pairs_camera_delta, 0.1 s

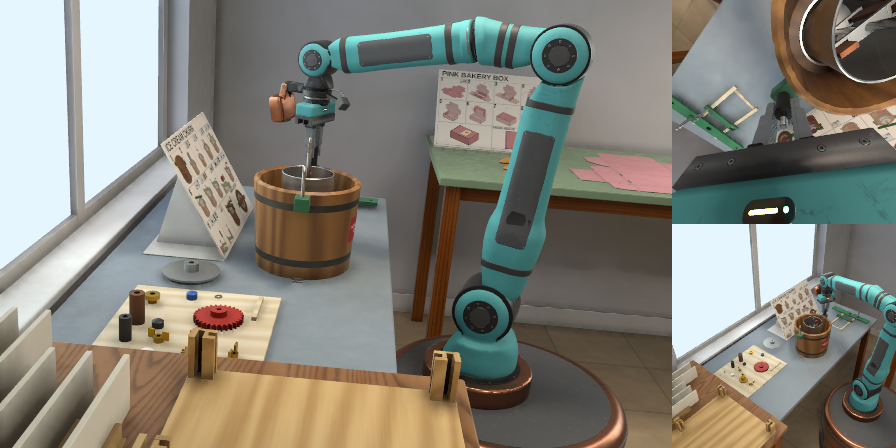R -56 -177 1835, -8 94 32, -49 24 -84, 20. Base. Camera 645, 8 -95 -31

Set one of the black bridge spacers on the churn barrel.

position x=+0 y=+1 z=+1 grip=+16 | base forward=+0 left=+0 turn_left=+0.0
